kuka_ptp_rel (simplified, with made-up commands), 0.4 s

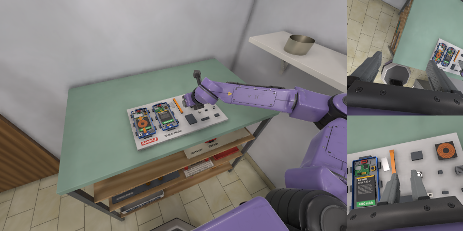R joints 109 71 68 120 42 70 40, 563 -279 66, 63 1 -77, 1 -100 -1, 26. L joints 167 -9 -34 75 66 -108 -162, 506 339 384, 28 -18 -94, 17 -96 23, 94. Torso joints 635. Base. Head -22 48. Camera 123 -30 530, 62 -25 -74, -37 -93 0

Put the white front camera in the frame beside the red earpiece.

R: PTP_REL {A1 0.80, A2 9.41, A3 -1.57, A4 4.02, A5 -0.01, A6 -1.42, A7 -5.08}
L: PTP_REL {A1 -0.05, A2 0.06, A3 -0.02, A4 -0.04, A5 -0.01, A6 0.01, A7 -0.03}
